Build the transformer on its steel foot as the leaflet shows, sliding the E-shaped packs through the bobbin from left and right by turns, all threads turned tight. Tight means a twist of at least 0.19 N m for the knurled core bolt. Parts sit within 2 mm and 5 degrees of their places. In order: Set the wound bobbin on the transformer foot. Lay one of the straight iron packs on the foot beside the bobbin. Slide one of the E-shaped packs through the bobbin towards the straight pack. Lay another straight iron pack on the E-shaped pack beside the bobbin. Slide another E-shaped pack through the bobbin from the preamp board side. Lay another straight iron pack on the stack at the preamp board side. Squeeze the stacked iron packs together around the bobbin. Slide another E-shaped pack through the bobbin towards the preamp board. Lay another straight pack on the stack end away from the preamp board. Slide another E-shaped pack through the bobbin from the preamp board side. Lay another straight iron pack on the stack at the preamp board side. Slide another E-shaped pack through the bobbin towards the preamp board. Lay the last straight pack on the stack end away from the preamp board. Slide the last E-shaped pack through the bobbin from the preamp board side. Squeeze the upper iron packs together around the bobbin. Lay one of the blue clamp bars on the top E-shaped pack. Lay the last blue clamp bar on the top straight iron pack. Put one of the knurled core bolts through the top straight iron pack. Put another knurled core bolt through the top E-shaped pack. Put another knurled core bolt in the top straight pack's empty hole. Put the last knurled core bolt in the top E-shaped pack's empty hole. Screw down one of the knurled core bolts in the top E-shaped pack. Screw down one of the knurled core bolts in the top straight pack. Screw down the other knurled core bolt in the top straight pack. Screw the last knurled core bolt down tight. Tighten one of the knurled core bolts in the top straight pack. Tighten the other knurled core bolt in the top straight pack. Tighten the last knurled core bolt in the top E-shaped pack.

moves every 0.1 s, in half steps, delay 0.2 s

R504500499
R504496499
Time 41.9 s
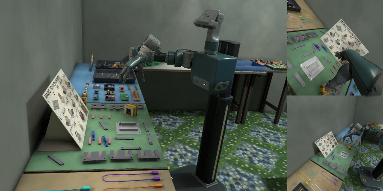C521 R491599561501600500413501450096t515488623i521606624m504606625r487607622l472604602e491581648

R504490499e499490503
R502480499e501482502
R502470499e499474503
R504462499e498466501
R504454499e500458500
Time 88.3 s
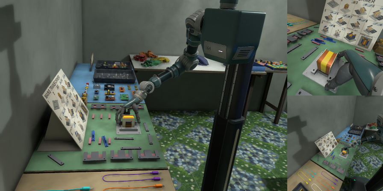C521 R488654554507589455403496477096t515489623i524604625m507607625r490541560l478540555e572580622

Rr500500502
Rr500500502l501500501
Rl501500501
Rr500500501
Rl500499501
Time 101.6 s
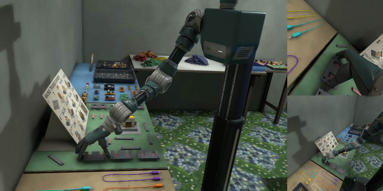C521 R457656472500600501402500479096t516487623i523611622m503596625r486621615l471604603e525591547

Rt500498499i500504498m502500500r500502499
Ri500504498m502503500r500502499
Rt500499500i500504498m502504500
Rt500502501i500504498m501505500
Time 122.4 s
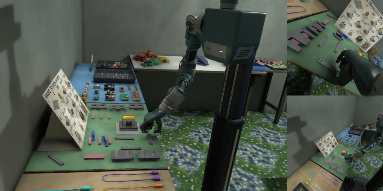C521 R518654525500600500401500489014t517527605i517569606m506543573r490541565l479539559e568592606

Rt500501500i500499500m499500500r500500501l500499500
Rt500500501i500502501r500500501l501500500
Rm500500501l500500501
hold
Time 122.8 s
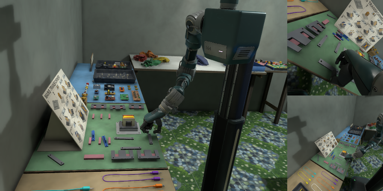C521 R518654524500600500401500489010t517529605i518564606m506543573r490540565l479539559e568592605

hold
hold
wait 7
R502512489
R503522480
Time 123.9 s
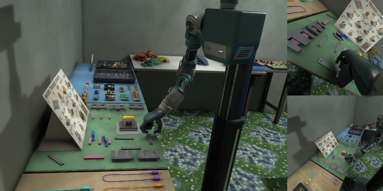C521 R518654524500600500401500489015t517526607i518568608m506543574r490540566l478539560e568592605

R502528482
R500528489
R501524496
R501514497
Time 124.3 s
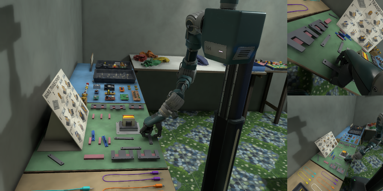C521 R518659522500600500401500489015t517526607i518568608m506543574r490540566l478539560e568594602

R502506499
hold
Ri499500500
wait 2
Rt501505500i501496501
hold
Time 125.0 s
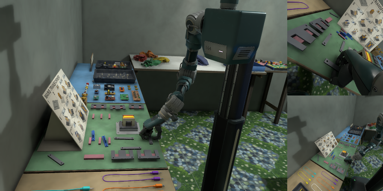C521 R518662521500600500401500489014t517526606i517568607m506543574r490540566l478539560e568595601

Ri500495500
Ri500495500
Rt500501500i501495500
Rt500502500i501495500
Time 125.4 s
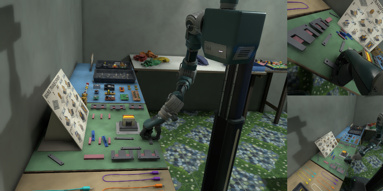C521 R517662521500600500401500489008t518531606i518563607m506543574r490540566l478539560e568595601

Rt500503500i501495500
Rt500499500i500499500
Rt500501499i500498499m500500499r500500498l501500499
Rt500503498i500497498m500500497r500500497l501500497
Rr500500497
